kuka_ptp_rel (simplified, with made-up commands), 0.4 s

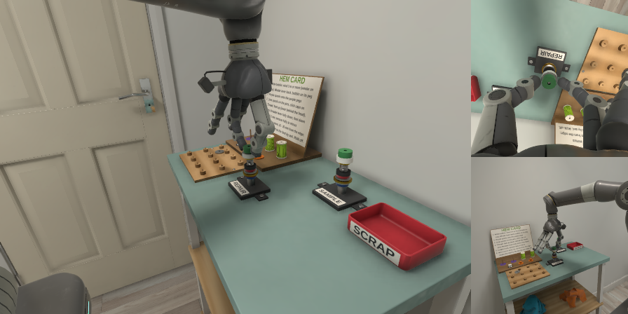R joints -9 10 6 86 -32 100 -110, 547 122 113, -1 0 -100, -7 100 0, 30, tips 0 -28 176, 30 123 159, 0 26 178, -30 122 159. Torso joints 488. Base. Camera 293 -341 300, 40 84 -38, 89 -46 -8

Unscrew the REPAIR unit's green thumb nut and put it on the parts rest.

PTP_REL {A1 -2.90, A2 -0.13, A3 -3.46, A4 0.13, A5 0.81, A6 -0.25, A7 43.24}
GRIP(30.2)
SET_index({index_x 0.0, index_y 0.9, index_z -0.8})
SET_ring({ring_x 0.0, ring_y 1.7, ring_z -1.4})
